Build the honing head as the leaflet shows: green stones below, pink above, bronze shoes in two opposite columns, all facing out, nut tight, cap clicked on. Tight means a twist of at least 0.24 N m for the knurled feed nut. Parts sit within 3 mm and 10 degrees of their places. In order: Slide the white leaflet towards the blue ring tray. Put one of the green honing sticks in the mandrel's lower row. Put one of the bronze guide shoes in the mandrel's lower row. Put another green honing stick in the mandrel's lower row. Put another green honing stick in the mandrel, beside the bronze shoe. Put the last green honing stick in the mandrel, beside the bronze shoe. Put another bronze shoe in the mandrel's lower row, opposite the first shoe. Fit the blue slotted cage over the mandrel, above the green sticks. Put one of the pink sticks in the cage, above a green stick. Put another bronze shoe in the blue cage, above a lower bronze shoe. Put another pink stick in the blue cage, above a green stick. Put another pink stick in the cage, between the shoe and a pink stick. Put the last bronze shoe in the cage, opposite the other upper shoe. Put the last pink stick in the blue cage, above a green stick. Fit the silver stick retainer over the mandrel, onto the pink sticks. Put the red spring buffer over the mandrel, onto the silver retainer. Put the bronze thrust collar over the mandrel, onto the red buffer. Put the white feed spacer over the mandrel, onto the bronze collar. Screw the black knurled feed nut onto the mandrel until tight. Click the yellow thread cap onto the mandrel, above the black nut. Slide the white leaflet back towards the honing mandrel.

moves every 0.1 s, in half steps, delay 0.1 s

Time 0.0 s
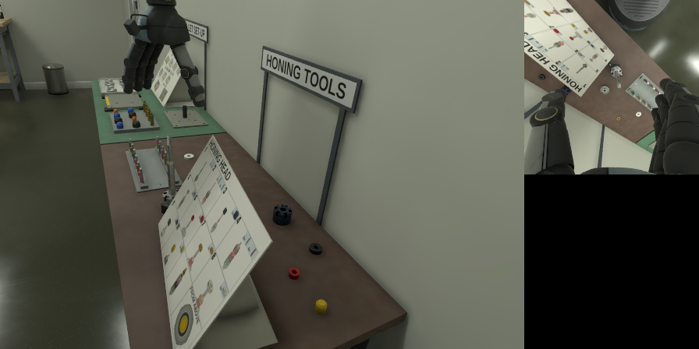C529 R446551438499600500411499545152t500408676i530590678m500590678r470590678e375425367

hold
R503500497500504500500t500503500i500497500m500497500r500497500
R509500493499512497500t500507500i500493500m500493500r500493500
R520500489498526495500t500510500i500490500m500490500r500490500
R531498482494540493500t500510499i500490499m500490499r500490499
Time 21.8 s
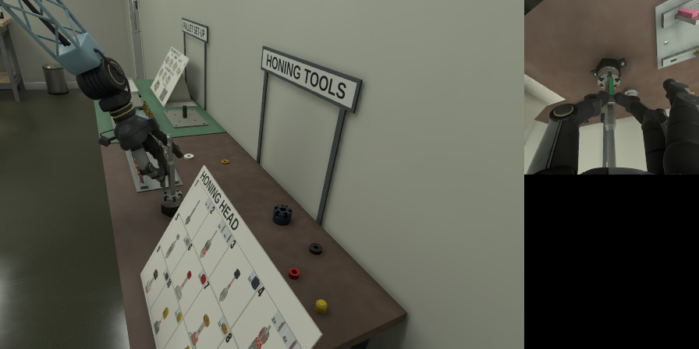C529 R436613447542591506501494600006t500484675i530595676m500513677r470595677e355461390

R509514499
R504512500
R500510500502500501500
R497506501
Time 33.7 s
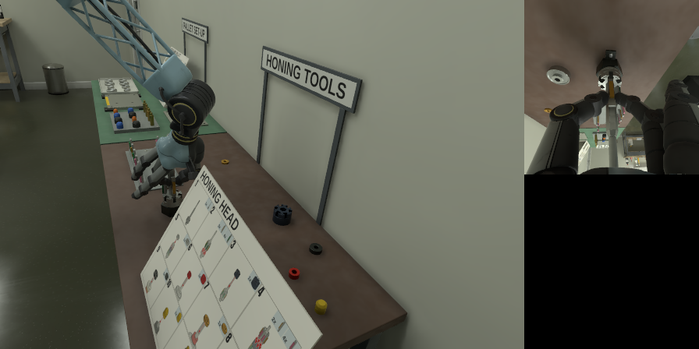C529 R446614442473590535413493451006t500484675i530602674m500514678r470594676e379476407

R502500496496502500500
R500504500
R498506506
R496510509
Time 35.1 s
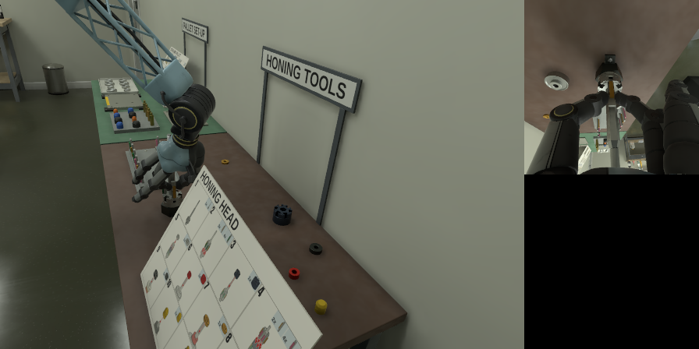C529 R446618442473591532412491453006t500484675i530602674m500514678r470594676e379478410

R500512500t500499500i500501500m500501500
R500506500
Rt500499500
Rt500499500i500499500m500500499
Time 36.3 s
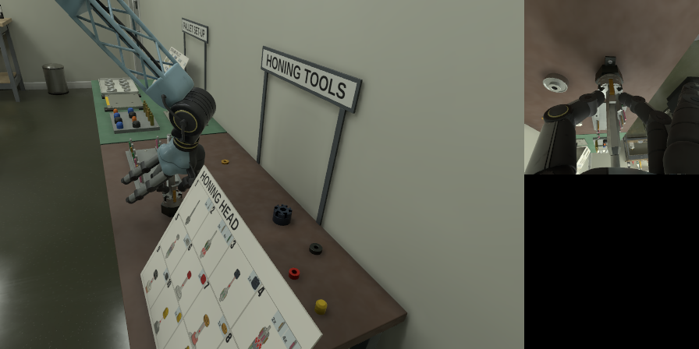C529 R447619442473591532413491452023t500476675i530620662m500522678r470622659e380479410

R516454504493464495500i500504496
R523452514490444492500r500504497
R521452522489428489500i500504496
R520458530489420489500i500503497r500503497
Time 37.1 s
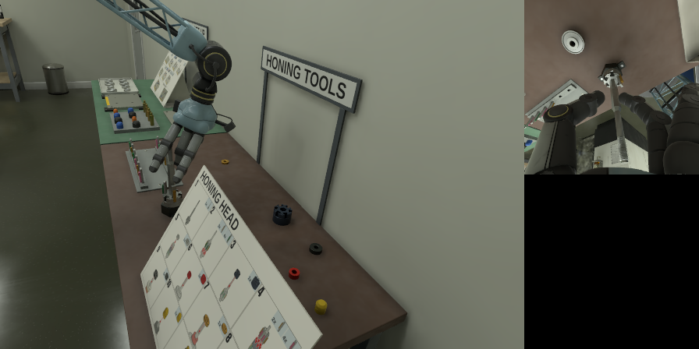C529 R453600450475597495488492401023t500476675i530620661m500522678r470625657e377480414

R496472537501418487500i500503497
R489476539503418488500i500503497
R482480538504418491500i500503497
R475482540505418493500i500507494
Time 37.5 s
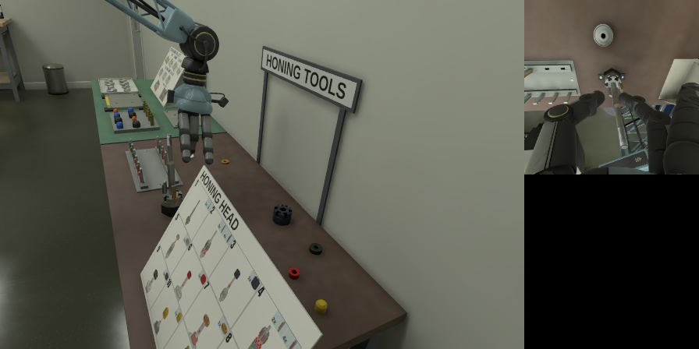C529 R452595458491599486548492413023t500476675i530618663m500522678r470625657e371477413

R470486542504418495500
R465490544503416497500
R458494544501416498500i500503497
R452500543500418500500
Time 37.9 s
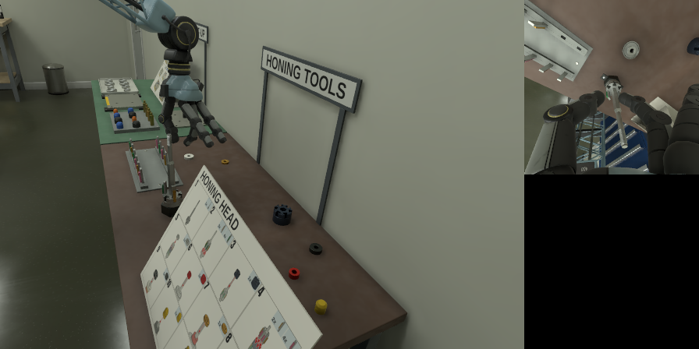C529 R445592467503599487591492459023t500476675i530624657m500522678r470625657e366472409

R449506546497418501500
R446510547496418500500
R442514548494418500500
R439520549493418497500
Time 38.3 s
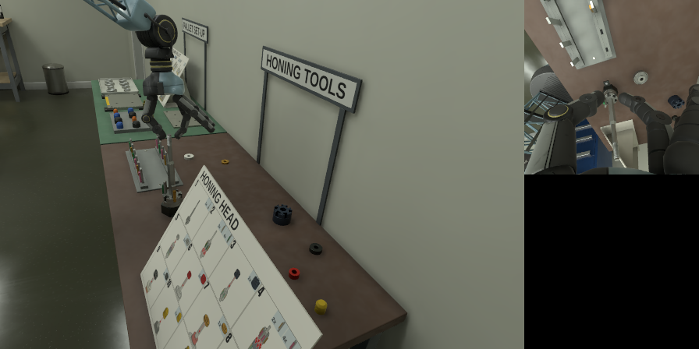C529 R434594477510599489598492521023t500476675i530625657m500522678r470625657e362470407

R438528550491418496500
R436532552490420494500
R434534551490420492500
R431538552492418488500
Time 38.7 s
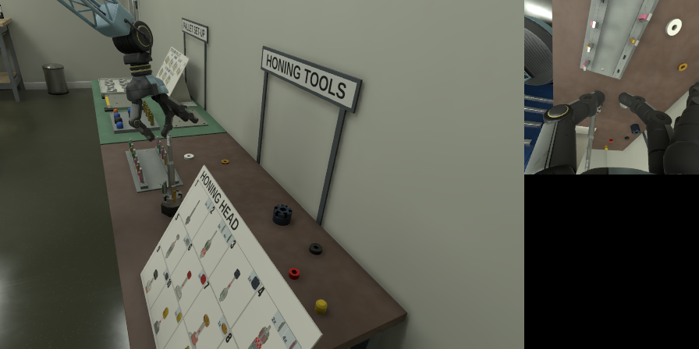C529 R421600488521597491566493574023t500476675i530625657m500522678r470625657e359470409

R433542553493418486500
R434544551495422485500
R435544547498424484500
R440544542500430483500
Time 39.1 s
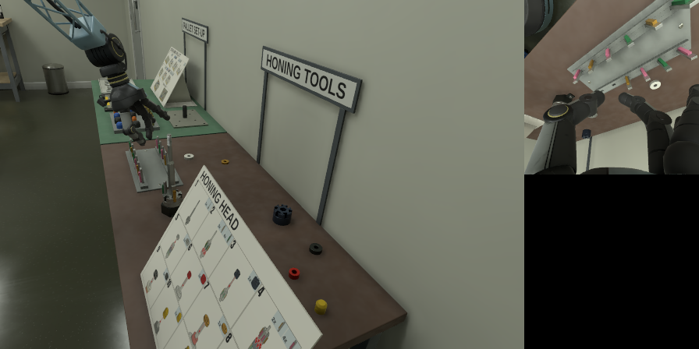C529 R407609499533594503510493599023t500476675i530625657m500522678r470625657e353471413

R446542538502436486500
R454540533503444488500
R463538526505454489500
R475530518505470493500
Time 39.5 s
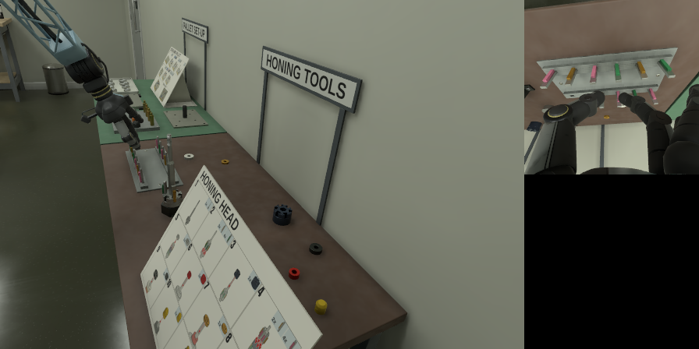C529 R396618508538590520464494593023t500476675i530625657m500522678r470625657e348473416

R485520511503484497500
R497510503503492499500
hold
hold
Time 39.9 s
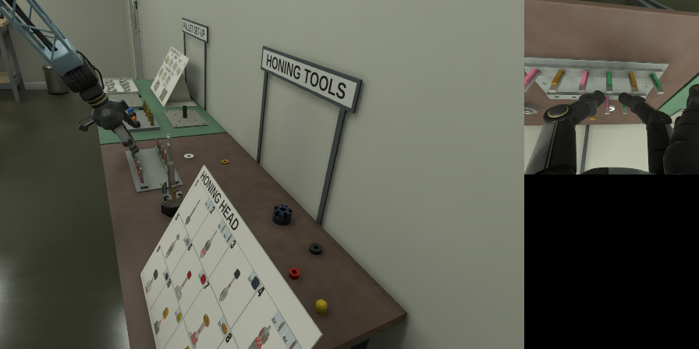C529 R393622510537589526453494588023t500476675i530625657m500522678r470625657e345474418

hold
hold
R501510498500502500500
R502518494498502499500m500499500
R502520496t500504500m500496500
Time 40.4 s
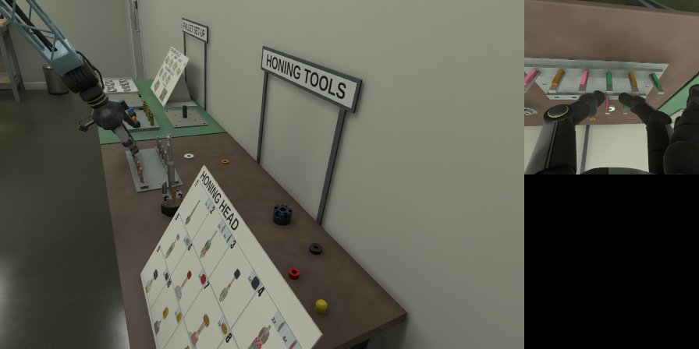C529 R393622510537589526453494588023t500476675i530625657m500522678r470625657e344475419

R502518496
R501512498m500496500
R500508500t500504500m500496500
Rm500496500
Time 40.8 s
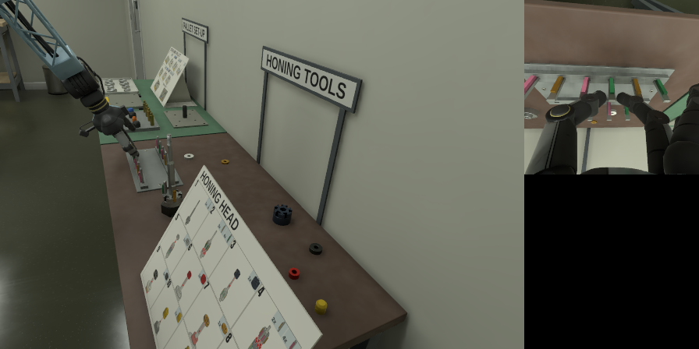C529 R393627509538589525453495588017t500479675i530625657m500519678r470625657e343476421

Rt500504500m500496500
Rt500504500m500495500
Rt500501500m500500501
R500498500t500502499i500498502m500494497r500498502
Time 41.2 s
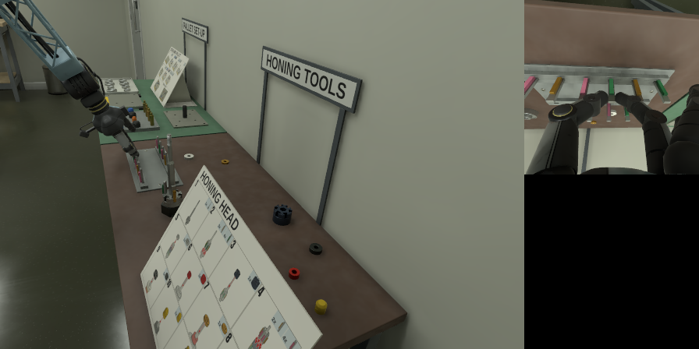C529 R393627509538589525453494588010t500482675i530625657m500515678r470625657e343477422

R500490500t500506497i500493506m500487494r500493506
R501478498t500510496m500482492
R501468498i500492506m500485493r500492506
R503462499499504502500t500510496i500492506m500484493r500492506
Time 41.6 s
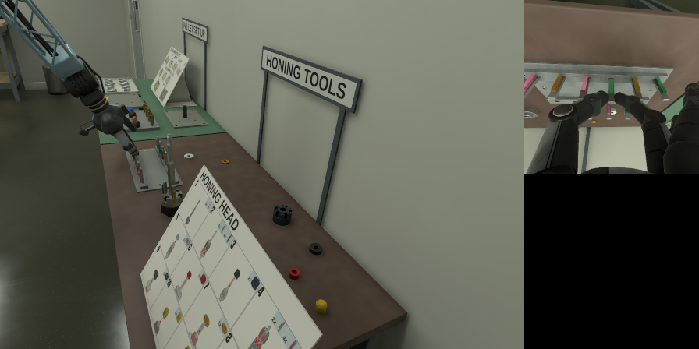C529 R393626509538589525453495588007t500483675i530621660m500513677r470621660e344475420

R512468498498516506500i500492506r500492506
R524476499496530509500i500492505r500492505
R540484497496548516500i500492505r500492505
R550490494496562520500t500510496i500492505r500492505
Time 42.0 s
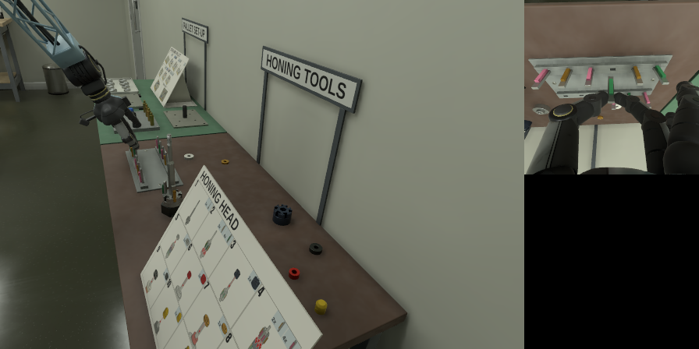C529 R396618508537591520465494593007t500483675i530611668m500513677r470611668e348473417

R557494487499570523500i500492505r500492505
R560496479502576522500i500492505m500485494r500492504
R562492469503578519500
R560494460504578517500
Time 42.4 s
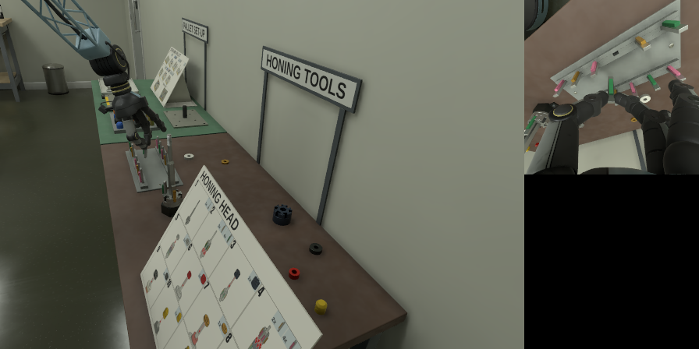C529 R407617505528596502517493598007t500483675i530601674m500513677r470601674e357477420

R559492446506578511500i500499500r500496502
R559490435504578506500
R558486426499580502500
R559486425496580498500i500498500
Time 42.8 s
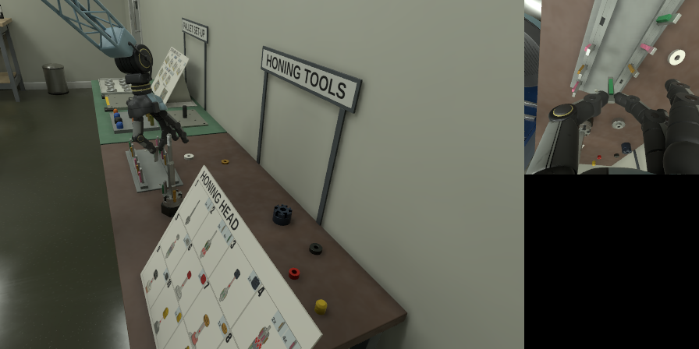C529 R420615494517598492570494571007t500483675i530598675m500513677r470596676e362478419

R558486422491578496500
R558484420487578495500i500497501
R558484422484576498500e523518512
R557486424481572499500e534524516
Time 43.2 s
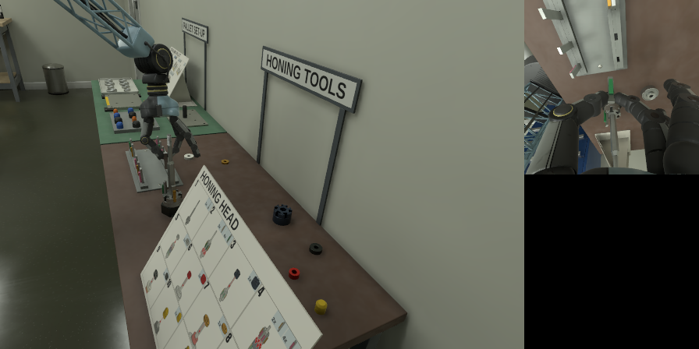C529 R432612477510597479598494519007t500483675i530595676m500513677r470595677e363479419

R553490429480564501500
R545494436481556503500
R538500444485548505500
R533504451489540506500
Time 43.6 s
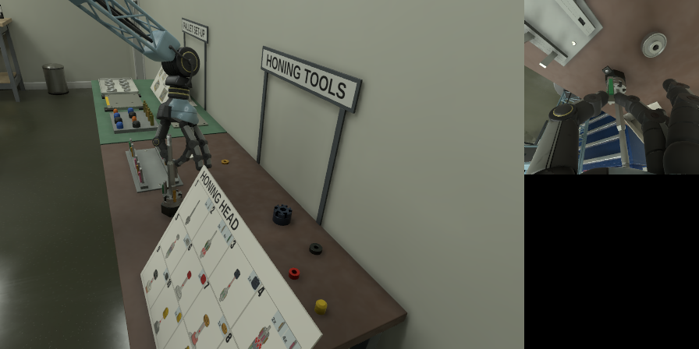C529 R442609463497594466597494475007t500483675i530594676m500513677r470595677e371484422

R519508464491526505500
R507510477495514502500
R502508490497506501500
hold
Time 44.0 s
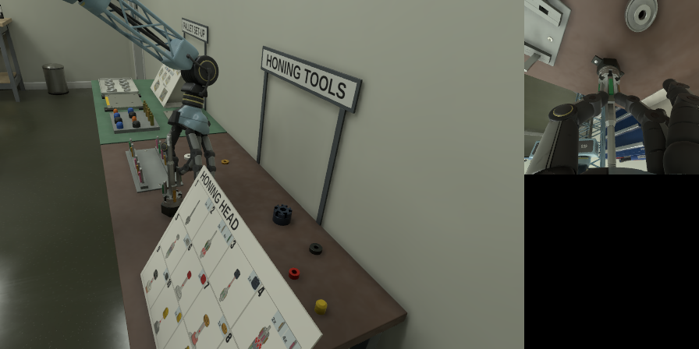C529 R447611453483591462587495450007t500483675i530594676m500513677r470595677e377488424

hold
hold
hold
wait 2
R497506501
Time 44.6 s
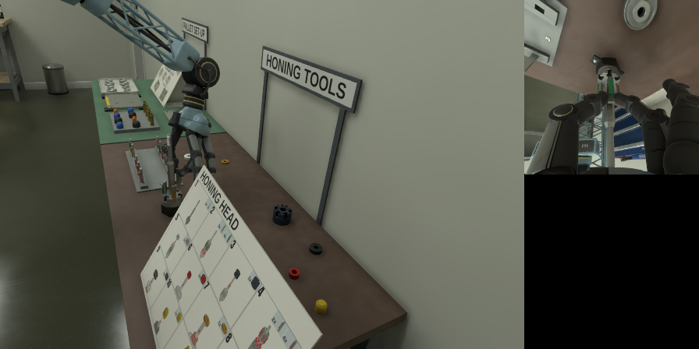C529 R447611453483591461586495450007t500483675i530594676m500513677r470595677e378488424

R497514501501502498500
R494516498
R494514493502500501500
R498512495
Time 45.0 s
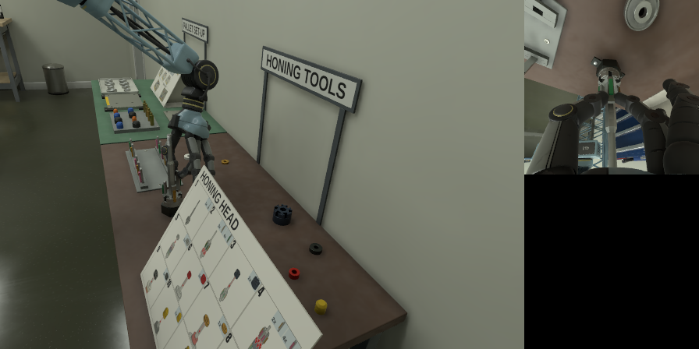C529 R447613453483591462586494449007t500483675i530594676m500513677r470595677e377489425

R501512498
hold
R500502500
hold
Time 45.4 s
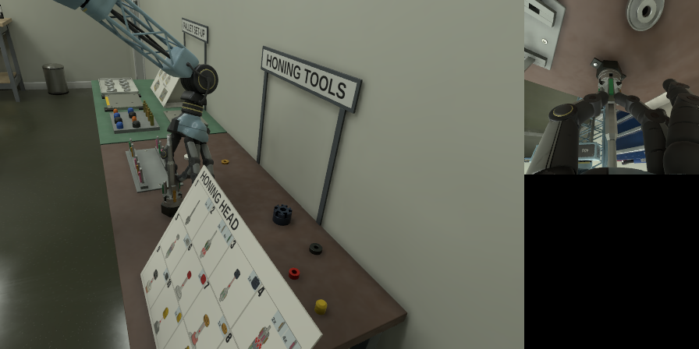C529 R446616452483591462586495449007t500483675i530594676m500513677r470595677e378489425

hold
hold
R500508500
R499516502t500508497m500488495
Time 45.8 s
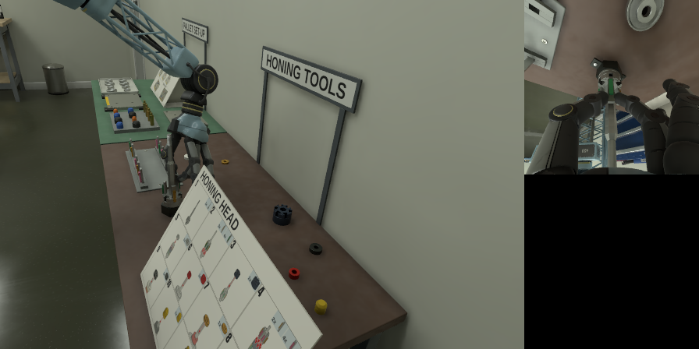C529 R446616452483591462586495449007t500483675i530594676m500513677r470595677e378489425

R499518502t500503499m500496499
R500512500t500499500m500501500
R500506500
Rt500499500
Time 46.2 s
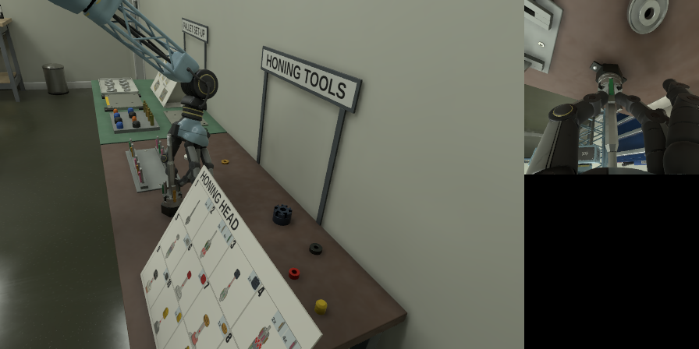C529 R446619453483591462586495449009t500482675i530594676m500515678r470595677e379491426

Rt500499500m500500499
Rt500497500m500503500
Rt500494500i500510495m500507500r500510495
Rt500494500i500517491r500517491
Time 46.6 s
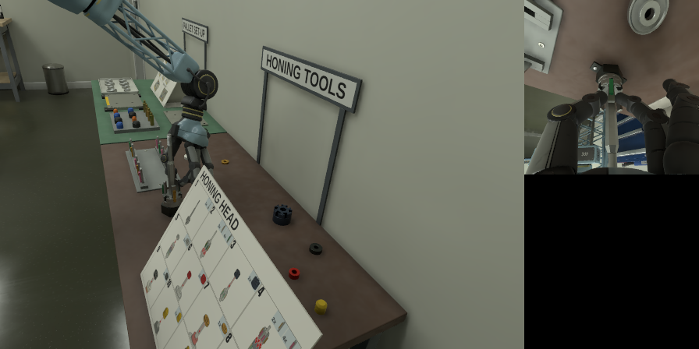C529 R446619453483591462586495449013t500480675i530595676m500516678r470595677e379491426

Rt500496500i500517491r500521487
R500498500t500499500i500516489r500519487
R500488500i500514489r500513490
R500476504500498500500i500511491r500509493
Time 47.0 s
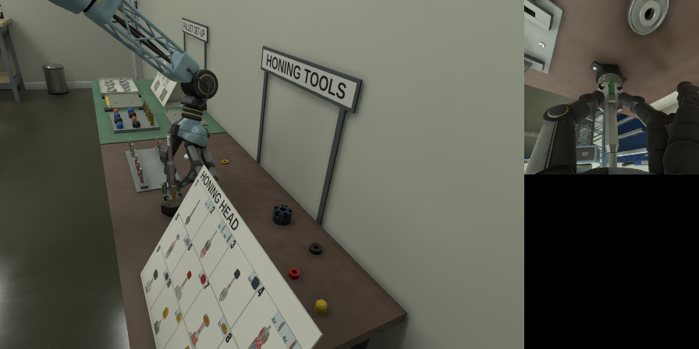C529 R446619453483591462586495449023t500476675i530615665m500522678r470618663e379491426

R497466518503490499500
R490464535506478496500i500504497r500504496
R473470550511460494500r500503497
R457476562516444493500r500503497
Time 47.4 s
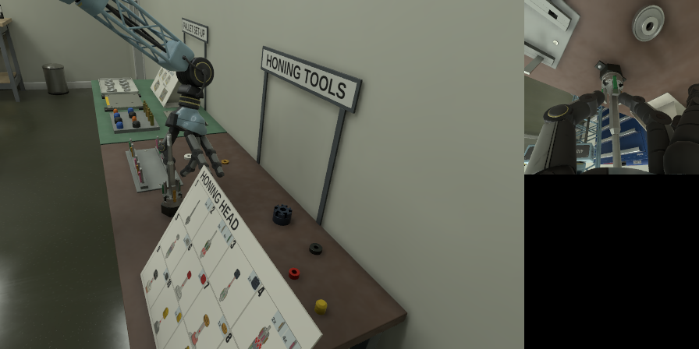C529 R445612458489593464591495460023t500476675i530624657m500522678r470622659e376488424

R450484570517434494500r500504496
R444488574519426497500
R443492576519422501500
R445494577516422502500
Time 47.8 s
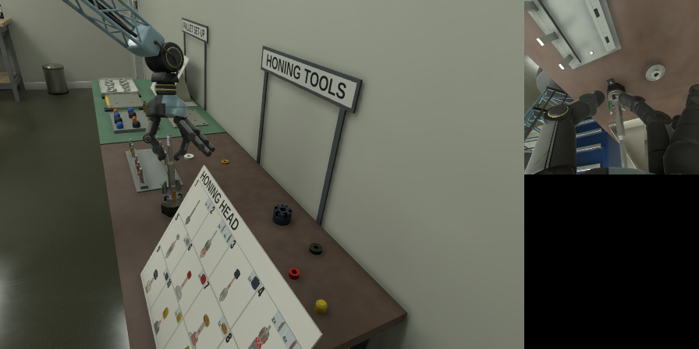C529 R434609474508597476599495510023t500476675i530625657m500522678r470622660e365479419

R449498578512422503500
R452500580507422503500
R456504581502422501500
R462508582499422497500
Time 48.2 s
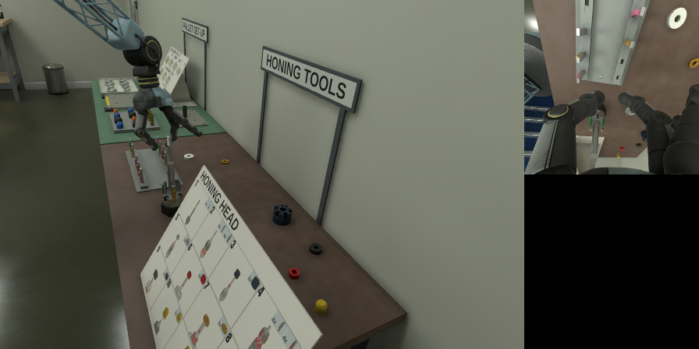C529 R425608489515598489581494558023t500476675i530625657m500522678r470622660e362476416

R466514583497422492500
R468518580494422489500
R469520580495424485500
R472524579497424481500
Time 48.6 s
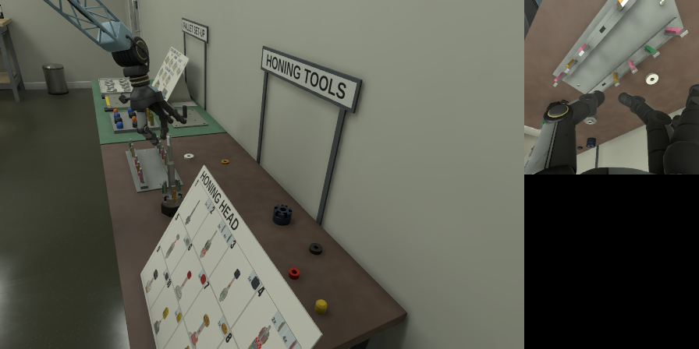C529 R416612509525597499526495596023t500476675i530625657m500522678r470622660e362480421

R475526576500426478500
R478528571505430478500
R480528559506442481500
R486526544506454485500
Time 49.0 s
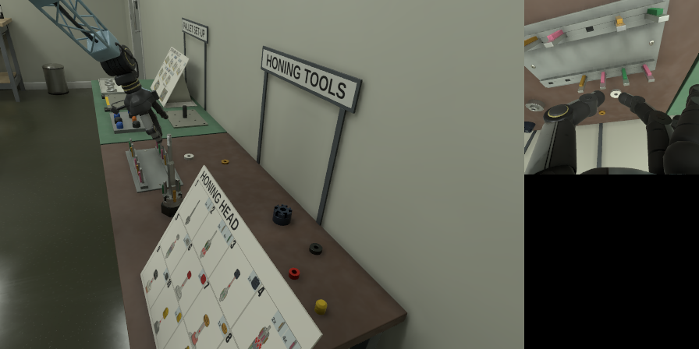C529 R412617524535593513478495597023t500476675i530625657m500522678r470622660e359484427

R492524529506470491500
R498520516504484495500
R500510506503492497500
hold
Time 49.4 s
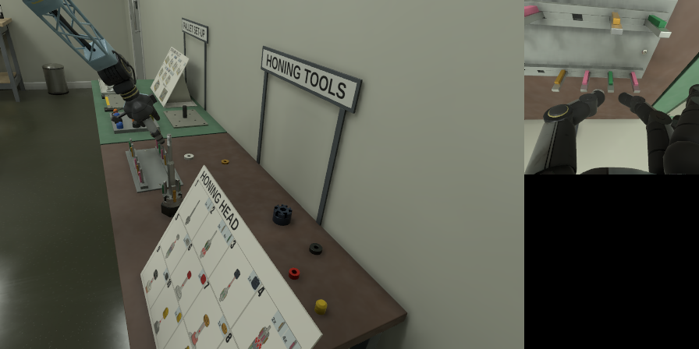C529 R410622532537589525453495588023t500476675i530625657m500522678r470622660e358486430

hold
hold
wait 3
R503500499
hold
